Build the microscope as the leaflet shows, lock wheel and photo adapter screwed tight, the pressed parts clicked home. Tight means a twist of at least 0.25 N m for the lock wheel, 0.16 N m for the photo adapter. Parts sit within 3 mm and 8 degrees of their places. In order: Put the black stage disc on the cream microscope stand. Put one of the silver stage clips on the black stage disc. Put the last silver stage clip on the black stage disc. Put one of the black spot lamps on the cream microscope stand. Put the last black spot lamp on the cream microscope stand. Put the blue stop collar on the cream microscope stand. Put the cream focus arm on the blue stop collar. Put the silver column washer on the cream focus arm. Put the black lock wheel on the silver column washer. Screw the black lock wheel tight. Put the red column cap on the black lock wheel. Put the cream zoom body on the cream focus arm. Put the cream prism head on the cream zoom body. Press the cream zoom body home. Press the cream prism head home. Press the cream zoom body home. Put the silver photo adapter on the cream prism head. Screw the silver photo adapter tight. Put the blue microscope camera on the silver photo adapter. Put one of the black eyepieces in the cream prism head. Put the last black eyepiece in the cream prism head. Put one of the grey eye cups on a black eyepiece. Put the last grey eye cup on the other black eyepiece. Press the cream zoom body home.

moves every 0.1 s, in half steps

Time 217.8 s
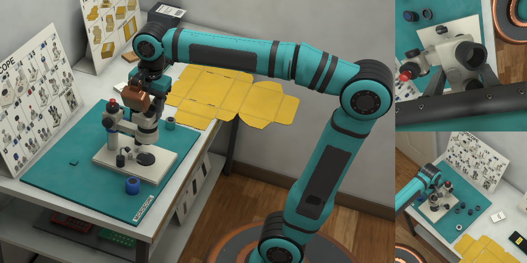C539 R486743564500600500592500461056

R502500499
R503500501
R503502501
hold
R502496499
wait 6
R503498501
R503500501
R503502501
R502504499
R502506499
hold
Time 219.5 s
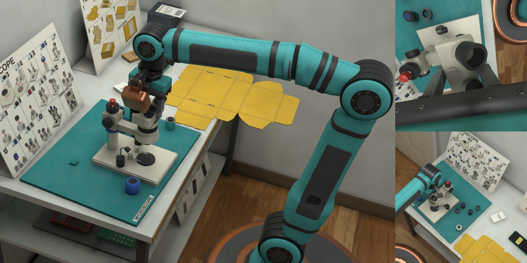C539 R486744564500600500592500461056

R502508499
R502510499
R502512499
hold
R502516499
R502496499
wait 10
R502494499
R502492499
hold
hold
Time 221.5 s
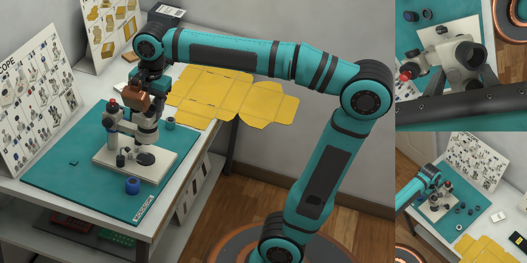C539 R486743564500600500592500461056

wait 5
R502488499
R502482499
R502470499
R502464499
R502464499
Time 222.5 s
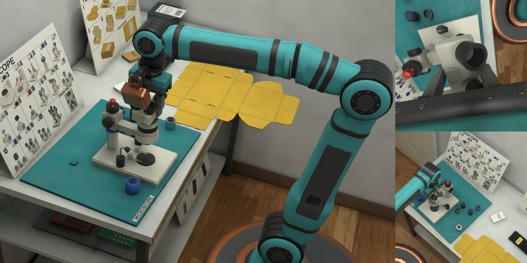C539 R486740564500600500592500461056

R500470500
R502480499
hold
R502492499
hold
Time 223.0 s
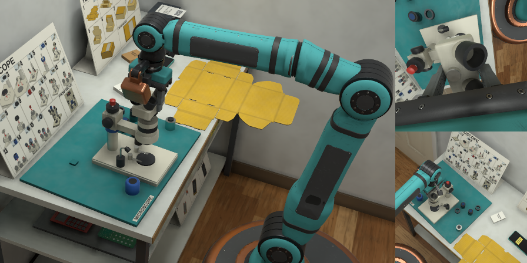C539 R486737564500600500592500461056

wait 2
R502498499
R502502499
R502508499
R502510499
R502510499
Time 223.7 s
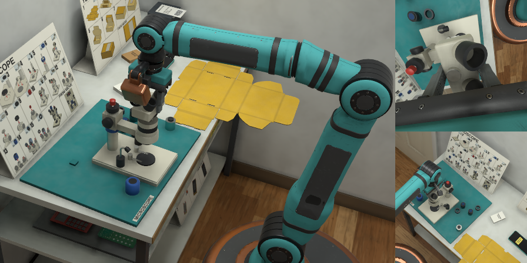C539 R485738564500600500592500461056

R502508499
R503508501
R503508501
R502508499
R502506499
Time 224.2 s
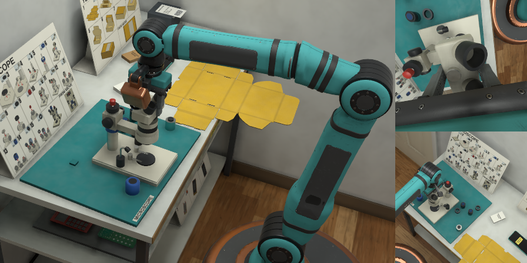C539 R486741564500600500592500461056

R504506498
R504506498
R504508498
R502508499
R502506499
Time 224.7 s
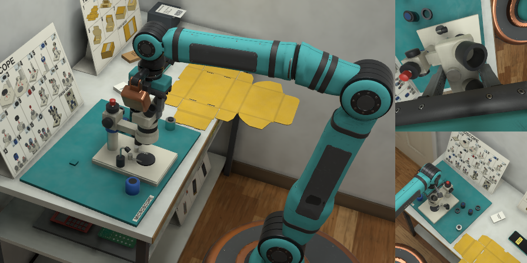C539 R486743564500600500592500461056

R502504499
R502506499
R502508499
R502510499
R502512499
R502514499
R502518499
R502520499
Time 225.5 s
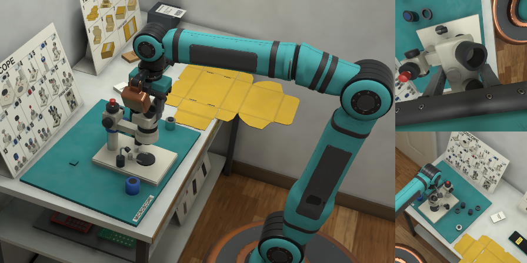C539 R486744564500600500592500461056

R502496499
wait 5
R502496499500492500500
R502498499500482500500
R502498499500474500500
R502498499500470500500
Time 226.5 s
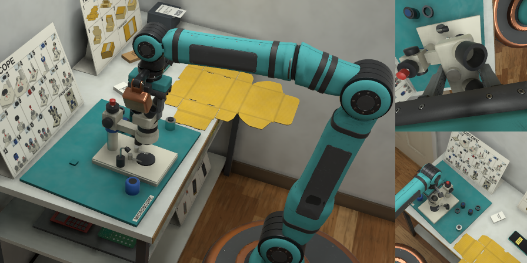C539 R486744564500600500595500468056

R502498499500470500500
R502498499500470500500
R502498500500472500500
R502498500500470500500
R502498500500470500500
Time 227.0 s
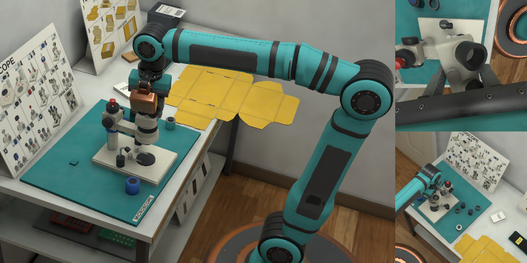C539 R486744564500600500599500488056

R502498500500470500500
R502498500500470500500
R502498500500472500500
R502498500500472500500
R502498500500470500500
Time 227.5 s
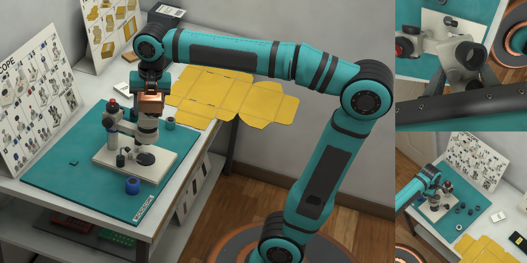C539 R486744564500600500600500509056

R502498500500470500500
R502498498500470500500
R502498500500472500500
R502498500500470500500
R500498500500470500500
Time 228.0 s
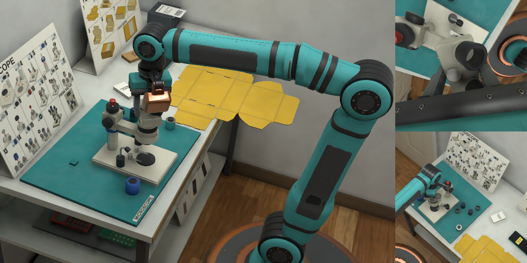C539 R486744564500600500596500530056

R501498498500470500500
R501498498500472500500
R503498499500472500500
R503498499500470500500
R503498499500470500500
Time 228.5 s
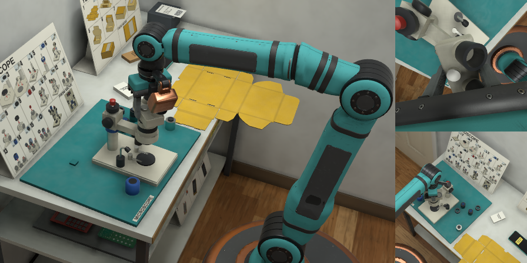C539 R486744564500600500587500549056

R503498499500470500500
R503498499500470500500
R503498499500470500500
R501498498500470500500
R501498498500470500500
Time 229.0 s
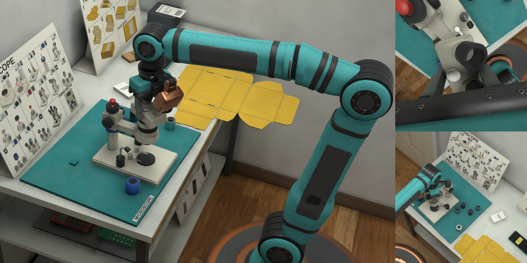C539 R486744564500600500575500566056

R501498498500472500500
R501498499500472500500
R501498499500472500500
R503498500500470500500
R503498500500470500500
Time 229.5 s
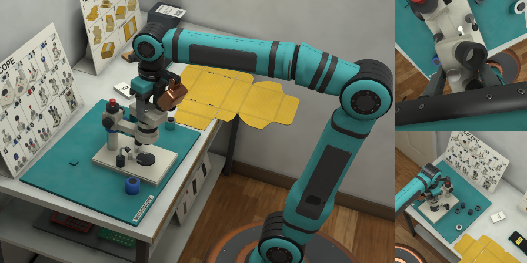C539 R486744564500600500560500580056

R503498500500470500500
R502498499500472500500
R502498499500480500500
hold
hold
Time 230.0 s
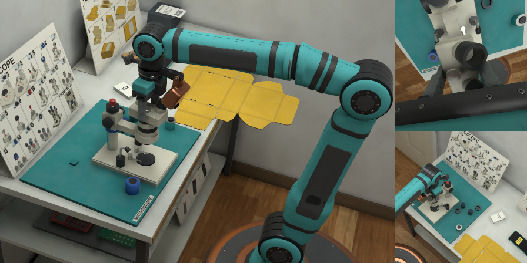C539 R486744564500600500546500589056

hold
hold
R502498499500530500500
R502498499500562500500
R502498499500586500500
R502498499500596500500
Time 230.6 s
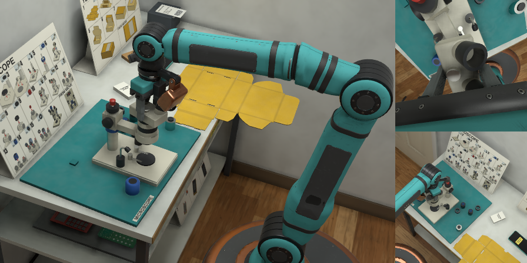C539 R486744564500600500567500574056

R501498499500598500500
R503498500500598500500
R502498501500598500500
R502498501500598500500
R502498501500600500500
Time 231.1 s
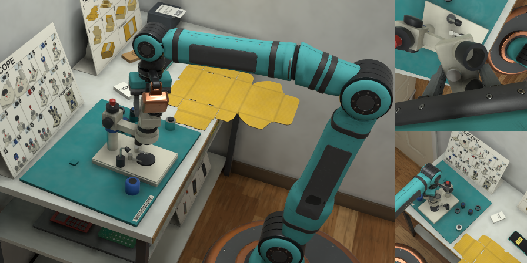C539 R486744564500600500599500514056

R502498500500596500500
R502498500500578500500
R502498500500556500500
R504498499500540500500
R504498499500534500500
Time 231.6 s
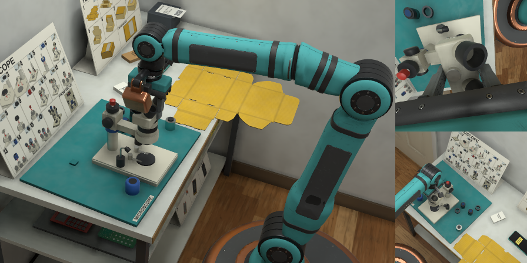C539 R486744564500600500593500463056

R504498499500532500500
R502498499500530500500
R502498499500530500500
R502498499500530500500
R503498501500530500500
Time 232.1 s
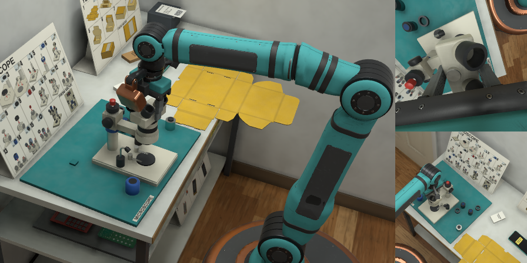C539 R486744564500600500583500444056

R503498501500530500500
R503498500500530500500
R502498499500530500500
R501498499500532500500
R501498499500532500500
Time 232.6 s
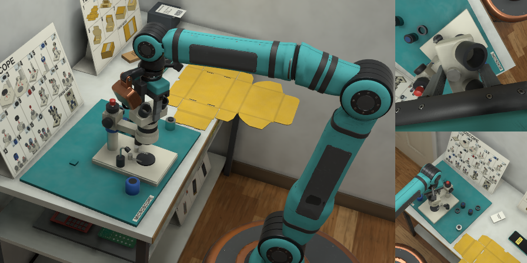C539 R486744564500600500569500427056

R503498500500532500500
R503498500500530500500
R503498500500530500500
R503498500500530500500
R503498499500530500500
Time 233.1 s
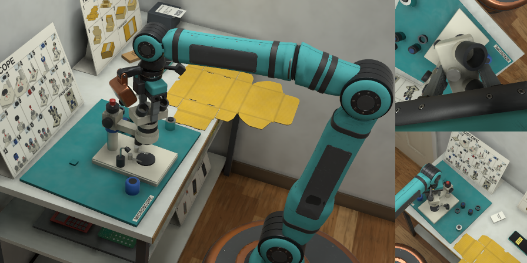C539 R486744564500600500551500414056

R503498499500530500500
R503498499500532500500
R503498499500532500500
R503498499500532500500
R503498499500530500500
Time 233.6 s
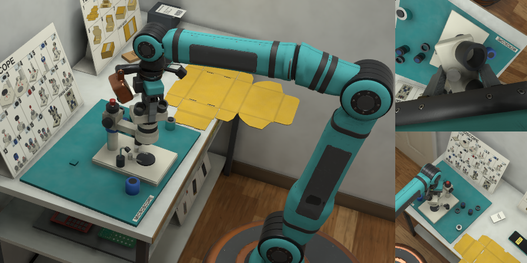C539 R486744564500600500531500405056

R502498501500530500500
R502498501500530500500
R502498499500532500500
R502498498500532500500
R502498498500532500500
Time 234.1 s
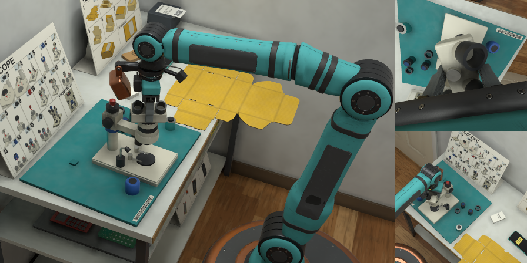C539 R486744564500600500510500401056

R502498500500530500500
R502498500500530500500
R502498500500530500500
R502498500500530500500
R502498500500530500500
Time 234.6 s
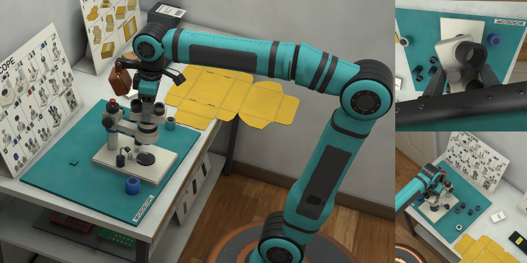C539 R486744564500600500489500401056

R502498500500530500500
R502498498500532500500
R502498500500532500500
R502498500500532500500
R502498499500530500500
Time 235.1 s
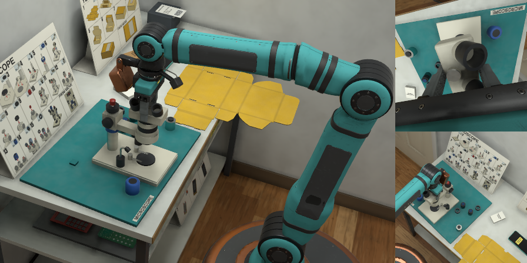C539 R486744564500600500467500406056

R502498499500530500500
R502498499500530500500
R502498499500530500500
R502498499500522500500
hold
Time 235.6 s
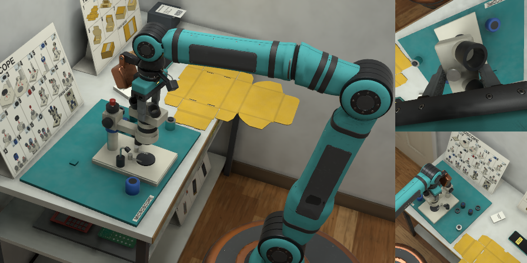C539 R486744564500600500449500414056

hold
hold
hold
R503498501500510500500
R503498501500520500500
R502498499500528500500
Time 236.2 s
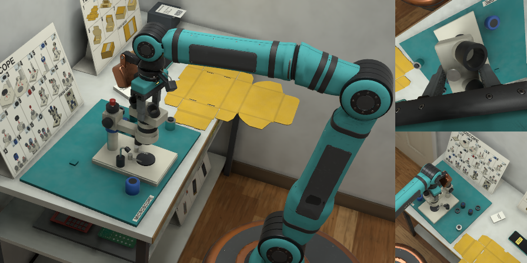C539 R486744564500600500443500418056

R502498499500530500500
R502498499500530500500
R503498500500530500500
R503498500500530500500
R501498499500530500500
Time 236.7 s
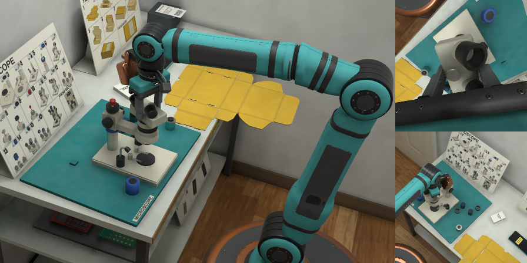C539 R486744564500600500427500431056

R501498499500532500500
R501498498500532500500
R503498500500530500500
R503498500500530500500
R503498499500530500500
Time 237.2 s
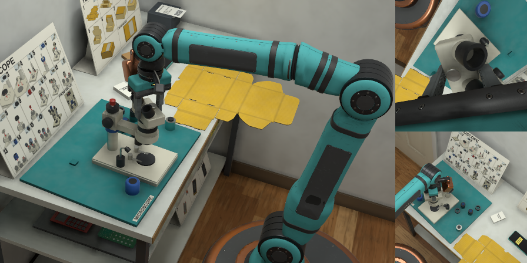C539 R486744564500600500414500449056

R503498499500532500500
R503498499500532500500
R501498498500532500500
R501498498500530500500
R503498499500530500500
